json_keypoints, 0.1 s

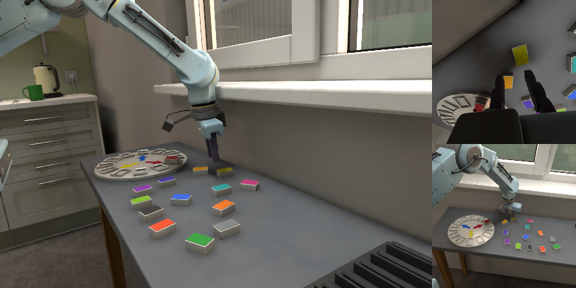R 633 -308 52, 9 -2 -100, -29 -96 0, 32. Camera 300 -921 245, 48 85 -24, 86 -51 -7
{"arm": {"points": [621.7, -304.9, 171.7, 640.6, -282.9, 52.4, 625.5, -332.8, 52.1]}}

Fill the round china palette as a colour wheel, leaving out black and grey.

{"arm": {"points": [622.1, -304.9, 170.6, 641.1, -282.8, 51.3, 625.9, -332.7, 51.0]}}
